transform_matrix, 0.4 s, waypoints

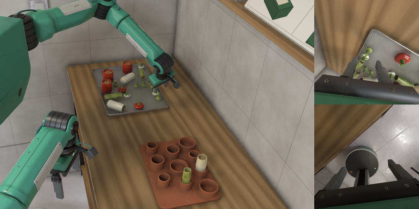R 396 -150 1040, 0 0 -100, 0 -100 0, 110. L 544 579 949, -11 47 -88, -71 -65 -26, 48. Base. Camera 767 -844 1854, -13 81 -57, 98 19 5
right matrix: 1.000 0.000 -0.002 0.396 0.000 -1.000 0.000 -0.150 -0.002 0.000 -1.000 1.040; gripper: 0.110
left matrix: 0.691 -0.715 -0.112 0.544 -0.597 -0.651 0.470 0.579 -0.408 -0.257 -0.876 0.949; gripper: 0.048
base: 0.000 0.000 0.000

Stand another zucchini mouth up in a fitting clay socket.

right matrix: 1.000 0.000 -0.002 0.396 0.000 -1.000 0.001 -0.150 -0.002 -0.001 -1.000 1.040
left matrix: 0.451 -0.883 -0.129 0.486 -0.565 -0.394 0.724 0.692 -0.691 -0.254 -0.677 0.929
